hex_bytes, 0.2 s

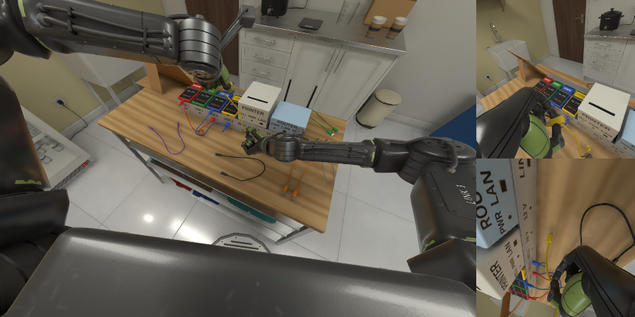R 29 470 433, -61 0 79, -1 100 0, 0, tips 18 38 108, 19 51 108, 7 45 63, -10 43 55, -22 42 51. L -31 282 430, 38 89 26, 52 3 -85, 1, tips 17 -34 106, 19 -56 108, 6 -45 63, -10 -42 56, -22 -41 51. Base. Head 7 57. Camera 603, 0 84 55, 100 0 0

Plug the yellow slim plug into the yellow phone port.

800800800800800800FED800800800800800800800800800800800800800800800800800800800800800FFF800800800800800800800800800800800800800800800800800800800800
